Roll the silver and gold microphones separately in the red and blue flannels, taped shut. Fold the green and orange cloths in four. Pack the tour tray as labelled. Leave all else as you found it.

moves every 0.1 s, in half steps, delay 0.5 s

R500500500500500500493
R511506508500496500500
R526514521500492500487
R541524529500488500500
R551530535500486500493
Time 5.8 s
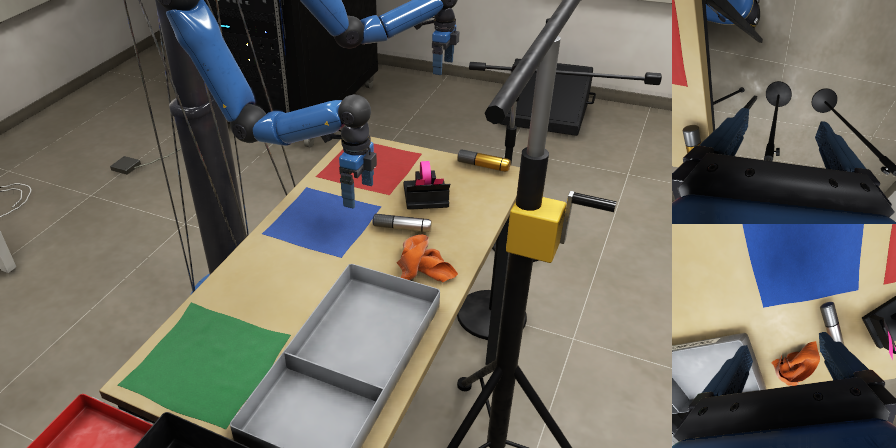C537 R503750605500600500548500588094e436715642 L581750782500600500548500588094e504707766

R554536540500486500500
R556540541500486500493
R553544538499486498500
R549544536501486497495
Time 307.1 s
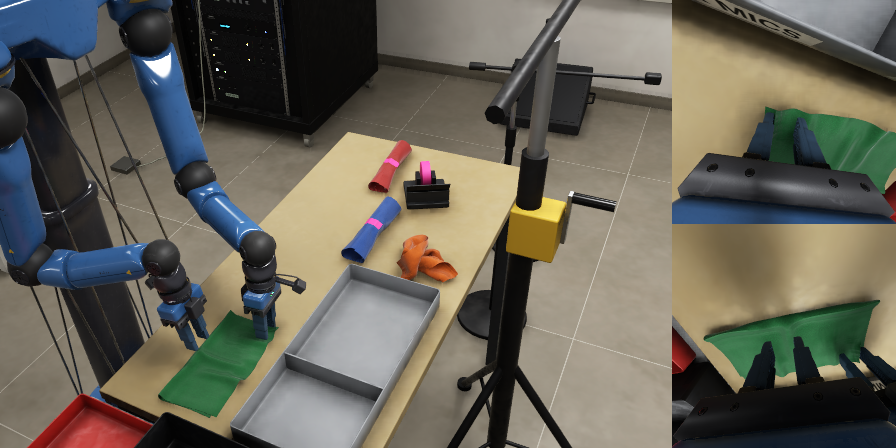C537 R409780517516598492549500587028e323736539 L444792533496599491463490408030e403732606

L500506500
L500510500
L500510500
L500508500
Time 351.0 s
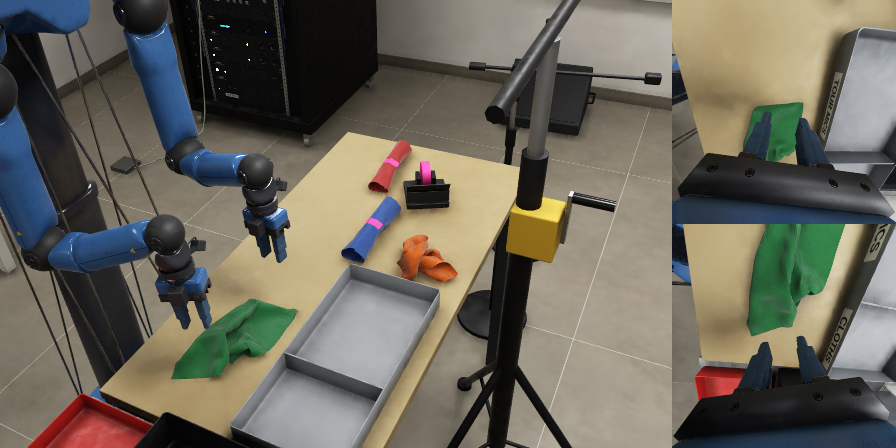C537 R414758509509599495599490486036e336723537 L451758560507600497582493443036e397722620

R507508501500506500506 L483510502499498498507
R513512503500510500500 L477514503498496496500
R515514504502512499510 L473520500497496495503
R518516504502512499500 L470522502496496496500
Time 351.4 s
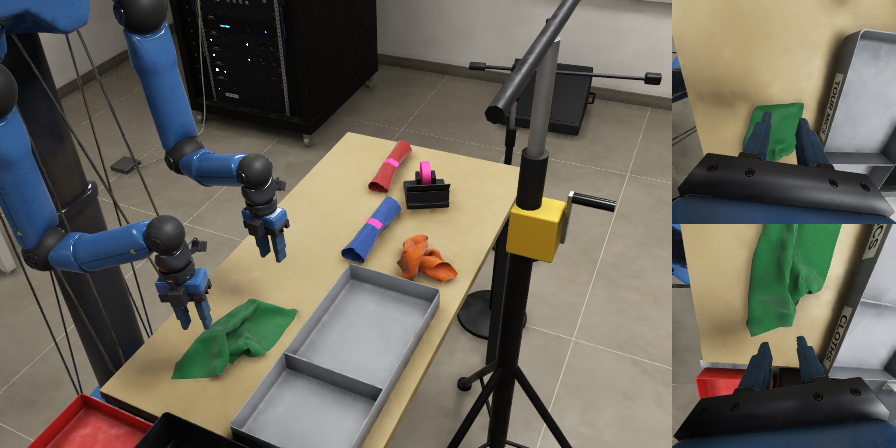C537 R414759508510599495598490485036e336723536 L451758561506600497583493444036e397722620

R518518504502514499503 L468524503496496496504
R518520504502516499500 L467524501497496495500
R518518504502514499503 L467522501497494495503
R517516503500512500500 L470520502496494497500
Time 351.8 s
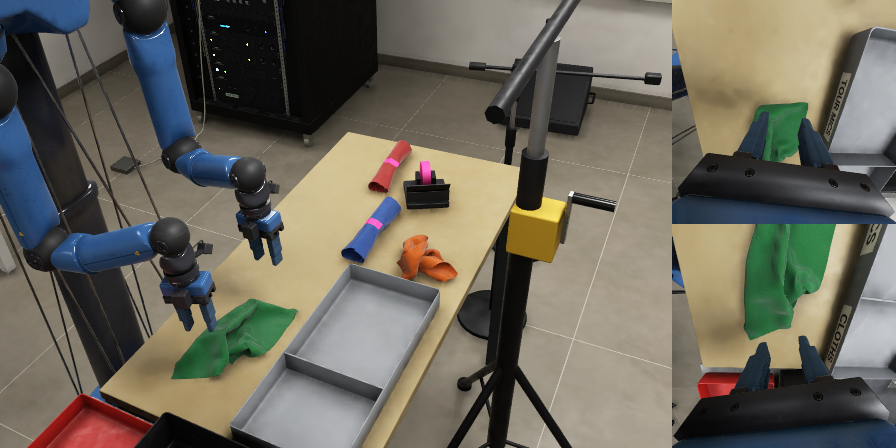C537 R415760509509599494598490480041e337723536 L448760561508600496583492446043e394723623

R514514502500512500504 L472520503496496497503
R511512504502510499500 L479516502498498496500
R508508503502506499500 L485510501499498498500
R504504500 L491504500
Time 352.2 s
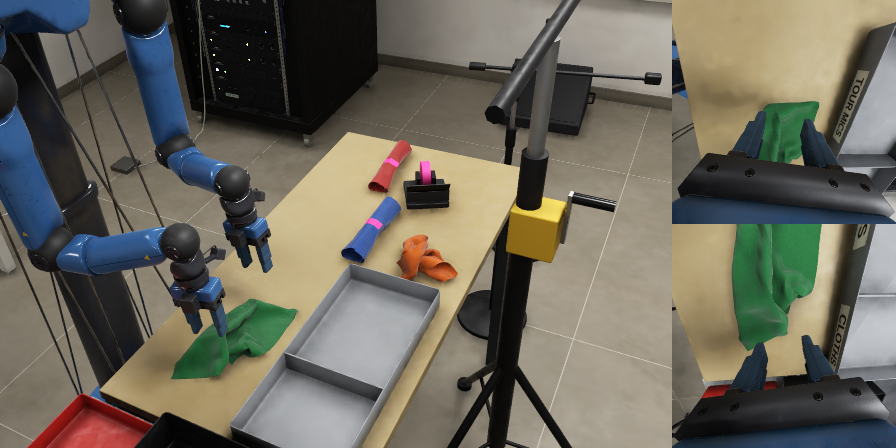C537 R420765510509599495594490468052e339723535 L440766561512599494585486449053e389723629

hold
R500500500
L500500500
R500502500500500500496 L500502500499500498496
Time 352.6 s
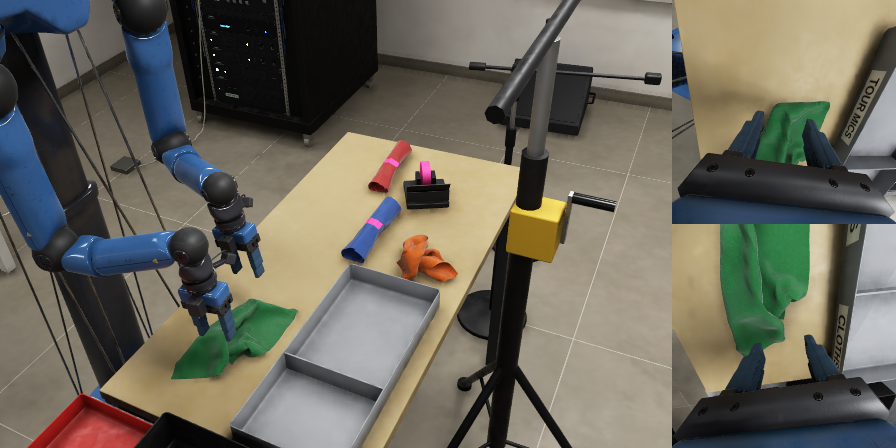C537 R423768510509600495591490461056e342723535 L434770561515599492586483452056e386723634

R498510496503502505500 L496510497
R496522491506504513492 L493520495499500498492
R496532487509506518500 L492528493
R495538485511508521496 L491534491499500498496
R495540485512508523500 L490536489
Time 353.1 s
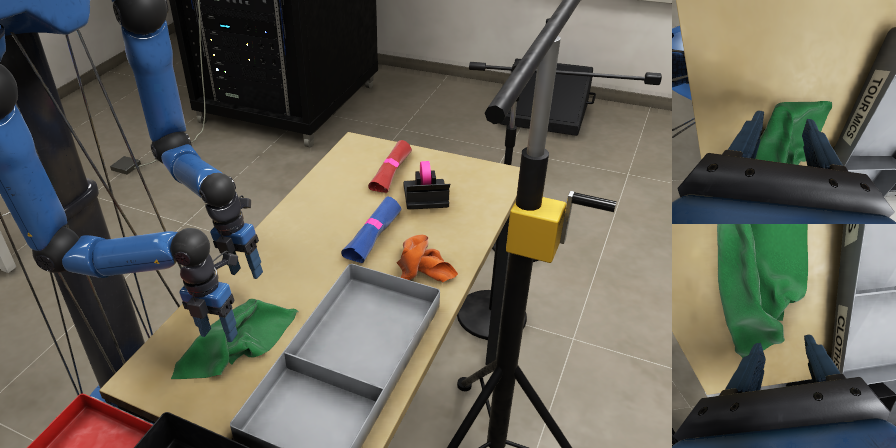C537 R423769510509600495591490460056e342723535 L434771561515599492586483452056e385723635

R496538487513506521496 L488536490498500496496
R496530488511506517500 L491528491
R496522491506504513500 L493520495
R497512495 L496510497
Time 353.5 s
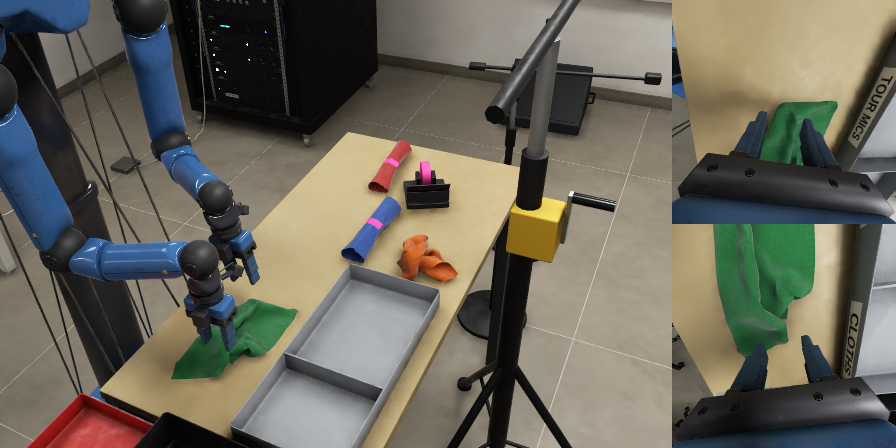C537 R422774508498600500590502457044e347723533 L432776560516598492586482452043e385723636

R499502498501500502500
hold
L500498500
hold
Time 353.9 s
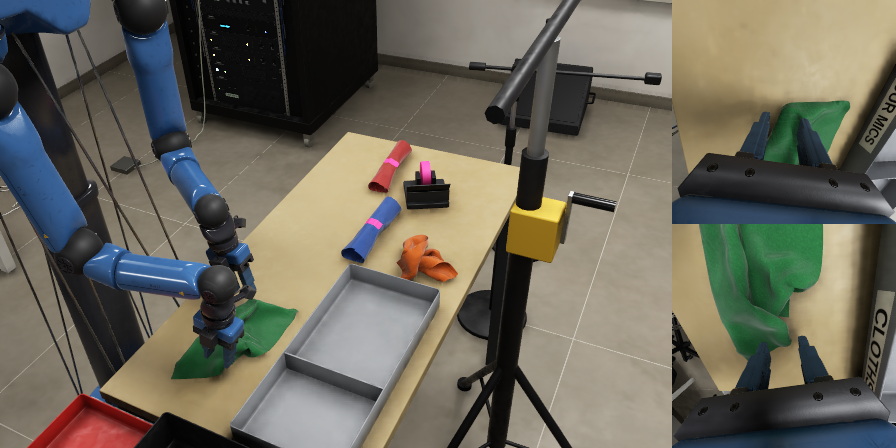C537 R421782505483598509586519453040e356721529 L430783558518598491586480453040e385723636

hold
R500510500 L500508500
R500522500 L497518499
R500528500 L497526499
R500530500 L497528499
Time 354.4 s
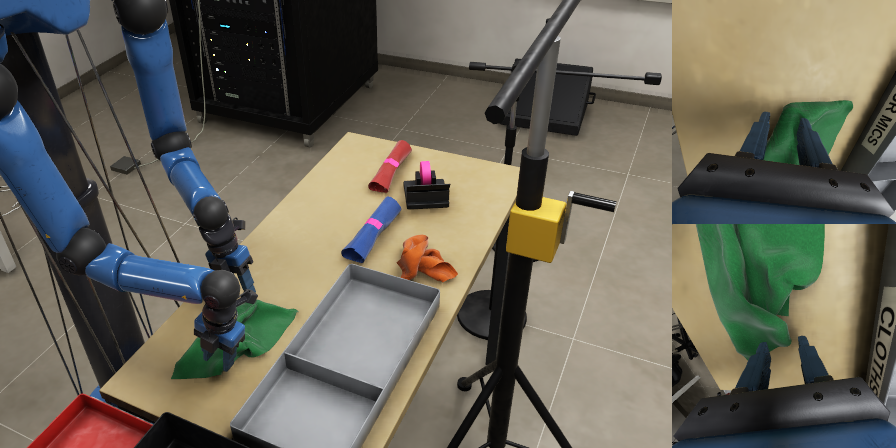C537 R421783505482598510586521453040e358720528 L430784558518598491586479453040e385723636

R500528500 L497524499
R500522500 L498520501
R500512500
hold
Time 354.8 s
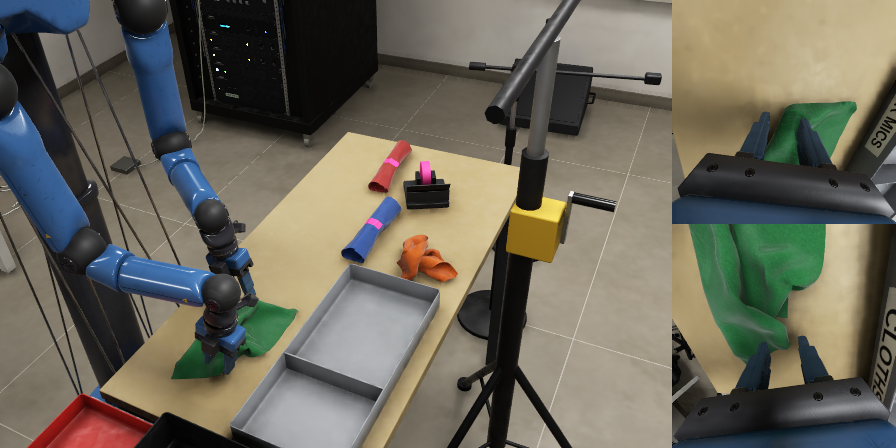C537 R421786505481598510586521453040e358720528 L430787558518598491586479453040e385723636

L500500500
R500500500500500500495 L500500500500500500495
hold
hold
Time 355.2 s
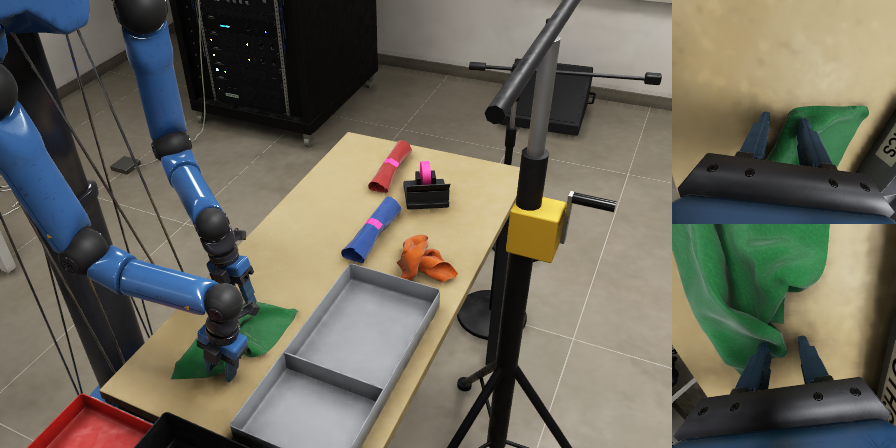C537 R421792505481598510586521453040e359720527 L429791558518598491586480453040e386723635

hold
R498498501500500500495 L500500500500500500495
R496500502 L502500499
R496500504500500500495 L504500498500500500495
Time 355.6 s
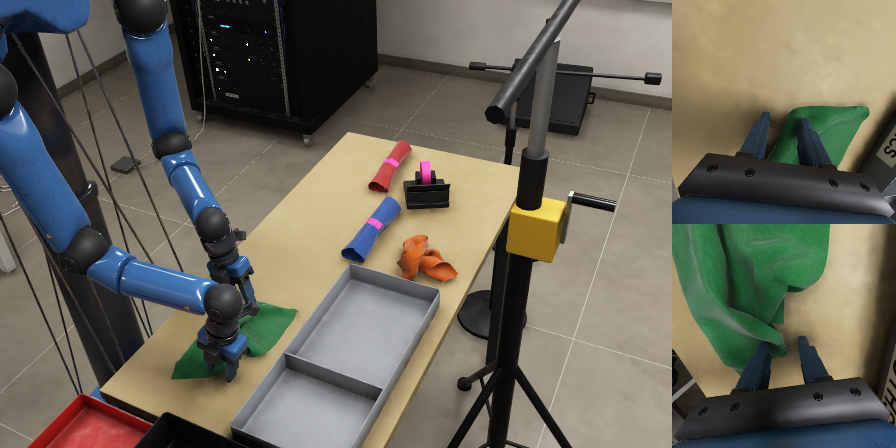C537 R421792505482598510586521453040e359720527 L429792558518598491586479453040e386723635

R496500504 L505502497
R495502503500500500495 L505502497500500500495
R495502503 L505500497
R495500503500500500494 L504500496500500500495
